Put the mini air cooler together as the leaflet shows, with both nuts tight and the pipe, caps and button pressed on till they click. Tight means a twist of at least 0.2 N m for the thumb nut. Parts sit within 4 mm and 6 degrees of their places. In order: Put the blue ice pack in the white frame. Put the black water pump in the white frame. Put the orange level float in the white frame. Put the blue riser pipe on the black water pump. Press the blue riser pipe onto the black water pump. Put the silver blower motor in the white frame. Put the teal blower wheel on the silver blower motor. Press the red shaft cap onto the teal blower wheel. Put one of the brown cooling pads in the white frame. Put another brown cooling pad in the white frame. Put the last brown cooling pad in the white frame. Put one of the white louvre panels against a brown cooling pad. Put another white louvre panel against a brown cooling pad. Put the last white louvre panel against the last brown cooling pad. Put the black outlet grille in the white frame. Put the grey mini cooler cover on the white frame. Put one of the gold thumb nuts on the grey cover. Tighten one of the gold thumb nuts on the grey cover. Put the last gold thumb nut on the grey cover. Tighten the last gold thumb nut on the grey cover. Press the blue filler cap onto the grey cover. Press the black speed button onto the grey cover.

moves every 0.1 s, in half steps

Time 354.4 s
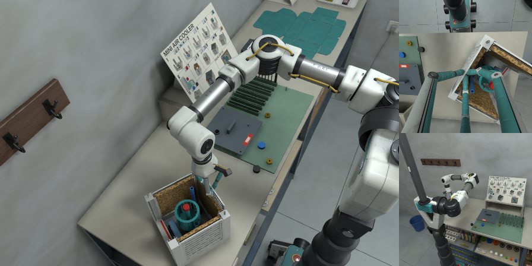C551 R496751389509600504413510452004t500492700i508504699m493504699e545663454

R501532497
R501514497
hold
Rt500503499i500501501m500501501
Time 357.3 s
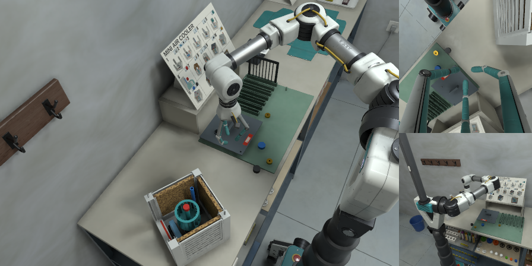C551 R516749445504600503404503527034t500477700i520512699m480512699e586661491

R556500647505560504500e619506546
R556500647502560504500e617508538
R556500647502560504500e615506530
R556502647503560505500
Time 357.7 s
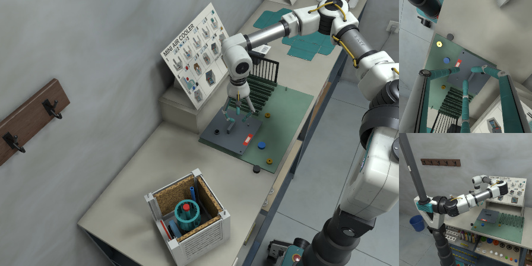C551 R526750471502600503419500559034t500477700i520512699m480512699e607662499

R558502646503560505500
R556500647503560505500
R556500647501560506500
R556500647500560504500
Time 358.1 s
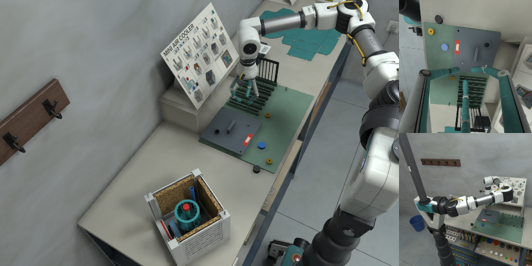C551 R536750497500600503445497584034t500477700i520512699m480512699e624665501

R558502646500560504500e564510501
R558500646500560504500
R558500646501560506500
R556500647501560506500
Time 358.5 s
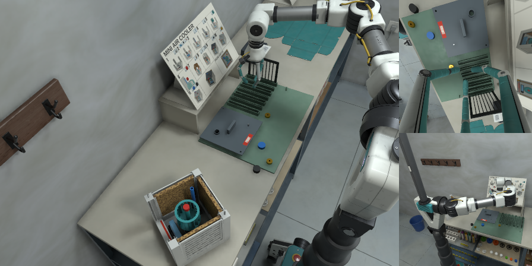C551 R545751523498600502479497598034t500477700i520512699m480512699e633667501

R557502649501560506500
R556500647500558504500
R558500646500558504500
R556500643500558504500e469504501
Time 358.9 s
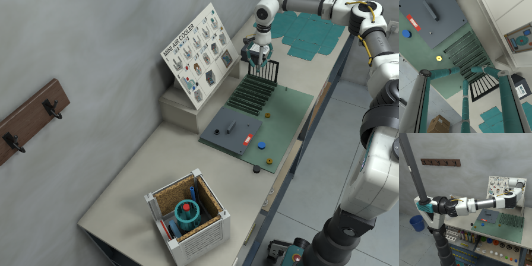C551 R554751546496600502510498599034t500477700i520512699m480512699e635669501

R552500631500554504500e458510503
R545500615500548504500e448512501
R536506590502538504500
R528514567502528504500
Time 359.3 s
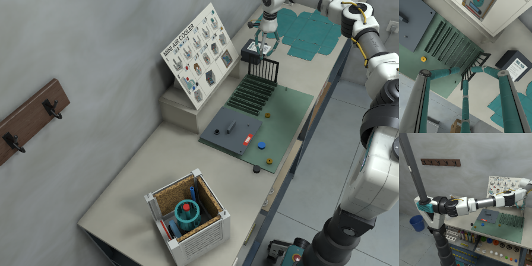C551 R563753570494600502543500590034t500477700i520512699m480512699e627670501

R519524542503518501500
R510532522503510501500
R504526507
hold
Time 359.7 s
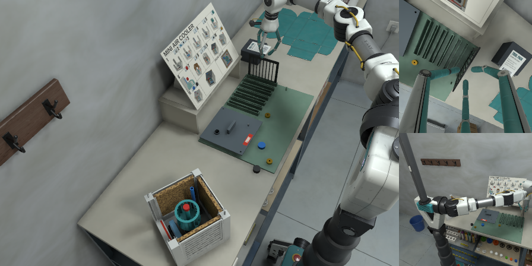C551 R565758577494600503550500586034t500477700i520512699m480512699e623674501

R502502495
R503498494500500500500
hold
R502496495
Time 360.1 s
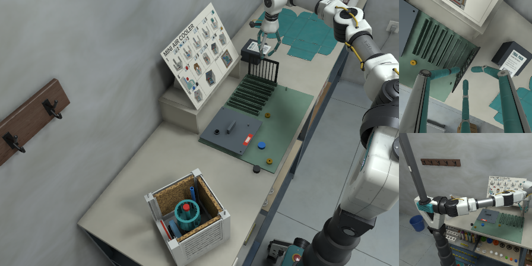C551 R565759577494600503550500586034t500477700i520512699m480512699e623674501

hold
R502498495t500503500i498499500m502499500
R504506495t500505500i496498500m504498500
R505516497500502500500t500505500i496498500m504498500
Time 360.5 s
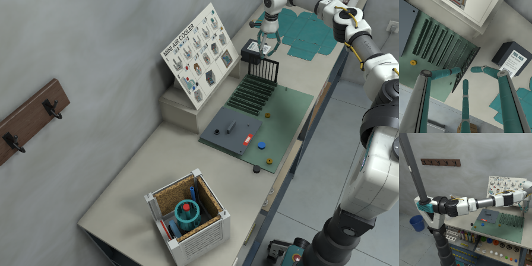C551 R565759577494600503550500586029t500480700i518511699m482511699e622674501

R505524497t500504500i496498500m504498500
R504526495t500503499i496498499m503498499
R502522495t500509498i490494497m509494497
R501516493t500502500i498499500m501499500
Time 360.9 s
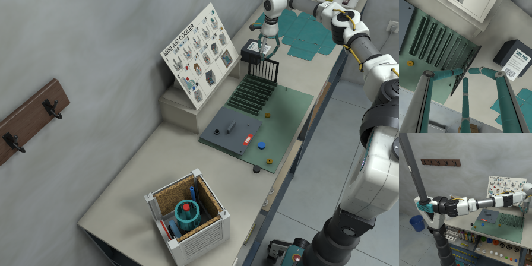C551 R566764577494600503551500586014t500487699i512507698m488507698e622677501

R502508495t500505498i493496498m507496498
Rt500495501i504502502m496502502
hold
Ri505503502
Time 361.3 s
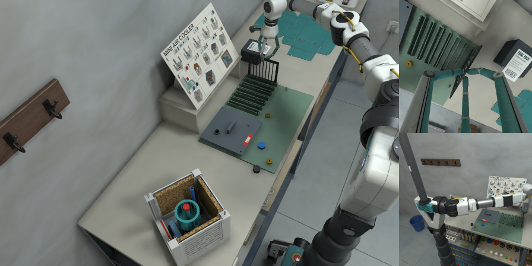C551 R566765578494600503551500586016t500485699i512507699m488507699e621677501

R501496493
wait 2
R501494493
R501492490
hold
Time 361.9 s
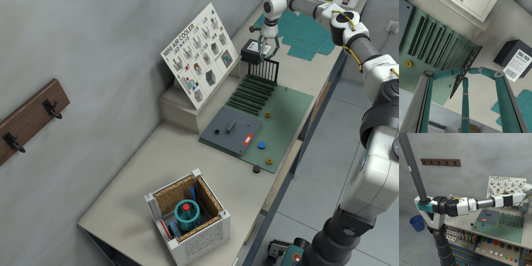C551 R566765577494600503551500586018t500484699i513508700m487508699e622677501

hold
hold
hold
Rt500504501i494497500m505497500
hold
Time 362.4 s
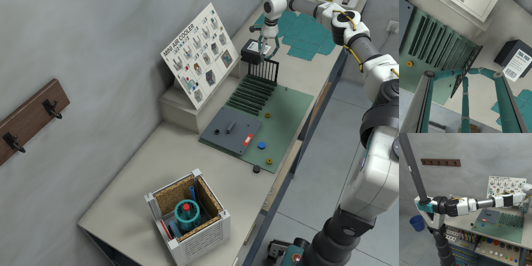C551 R566765577494600503551500586016t500485700i512507700m488507699e622677501

Rt500505500m505497500
Rt500506499
Ri500499500
Rt500507499
Rm502498499
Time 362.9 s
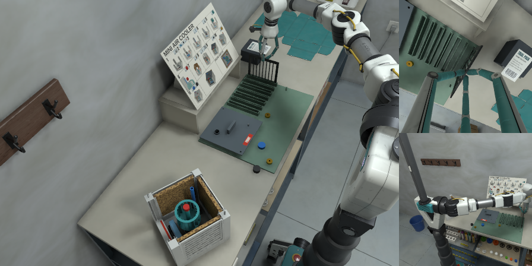C551 R566765577494600503551500586006t500492700i508506700m492506700e622677501

Rt500507499i499497499m502497499
Rt500507498i499495498m502495499
Rt500508497i499494498m503494499
Ri499493498m503492499
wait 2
R502494495
R502488495
R502480495
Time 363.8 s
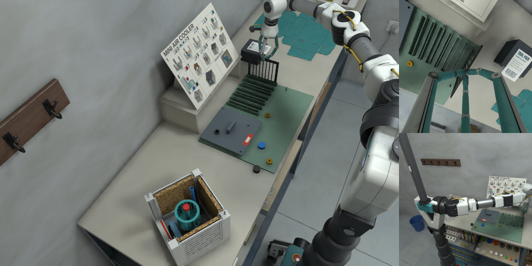C551 R566765577494600503551500586004t500492700i508505699m493505700e622677501

R502472495
R502464495
R502458495
R502454495
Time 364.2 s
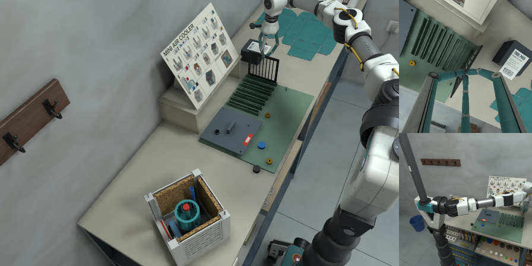C551 R566761577494600503551500586004t500492700i508505699m493505700e623675501

R501450493
R501450493
R501450493
R502456495
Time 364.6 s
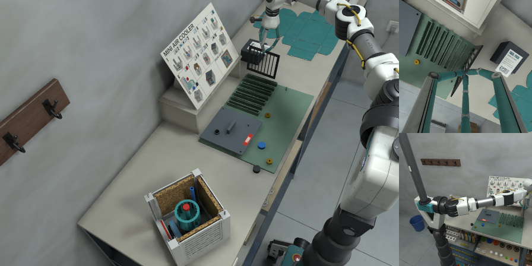C551 R566753577494600503551500586004t500492700i508505699m493505700e624671501

R502462495
R503474494
R502482495
hold
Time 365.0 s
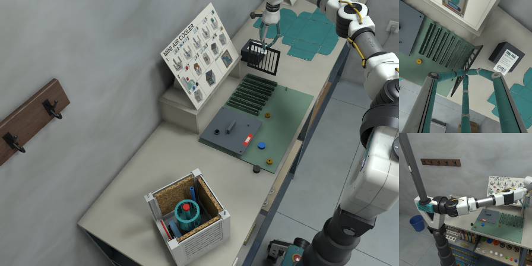C551 R566747577494600503551500586004t500492700i508505699m493505700e624669501

hold
hold
R507486484
R514478476
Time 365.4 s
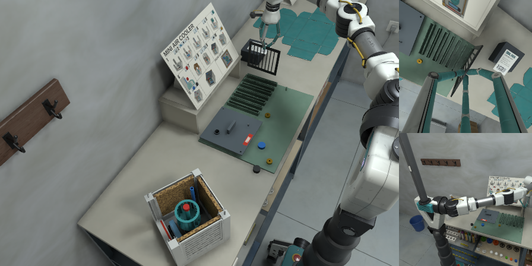C551 R566747577494600503551500586004t500492700i508505699m493505700e624669501

R521464463
R526454452
R520448437500502500500
R514446426
